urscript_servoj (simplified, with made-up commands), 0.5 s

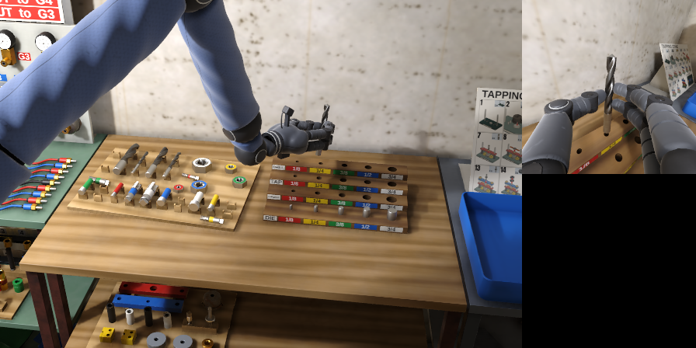R joints 2 124 -80 101 -5 -58 -95, 188 -1216 184, 8 -98 -16, -100 -8 -1, 9, tips 0 -16 176, 15 15 177, -15 15 178. Torso joints 663. Base. Camera -827 -118 967, 64 -56 -53, -66 -76 1
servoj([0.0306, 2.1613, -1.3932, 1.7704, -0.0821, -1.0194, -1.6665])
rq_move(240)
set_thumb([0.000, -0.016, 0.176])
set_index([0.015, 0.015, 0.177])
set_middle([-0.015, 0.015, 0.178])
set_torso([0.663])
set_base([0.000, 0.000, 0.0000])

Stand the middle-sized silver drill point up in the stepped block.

servoj([0.0082, 2.0444, -1.4395, 1.6338, -0.1051, -1.1664, -1.5903])
rq_move(255)
set_thumb([0.000, 0.003, 0.168])
set_index([0.015, 0.000, 0.171])
set_middle([-0.015, 0.001, 0.172])
set_base([0.000, 0.000, -0.0001])
